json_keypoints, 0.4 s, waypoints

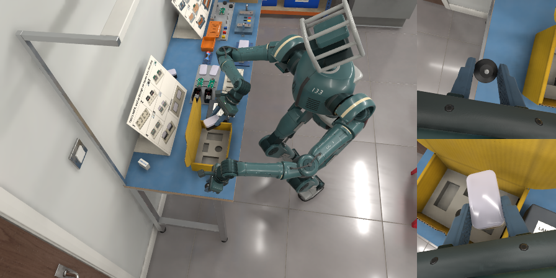R 500 -167 153, 70 -5 -71, -6 -100 0, 41. L 695 101 135, 35 -30 -89, -64 -77 0, 32. Base. Camera 901 672 1480, -20 -49 -85, -86 50 -8
{"right": {"points": [415.9, -161.2, 238.4, 502.0, -136.7, 152.9, 498.0, -197.2, 153.1]}, "left": {"points": [652.8, 136.1, 241.3, 677.8, 80.7, 134.7, 711.2, 120.5, 134.5]}, "base": [0.0, 0.0, 0.000]}

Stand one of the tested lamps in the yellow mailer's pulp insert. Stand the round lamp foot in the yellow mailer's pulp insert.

{"right": {"points": [503.0, -13.9, 228.8, 587.7, -39.6, 143.9, 560.2, -82.2, 144.5]}, "left": {"points": [652.8, 136.5, 241.0, 687.9, 93.0, 134.3, 701.0, 108.7, 134.2]}, "base": [-0.1, 0.0, 0.000]}
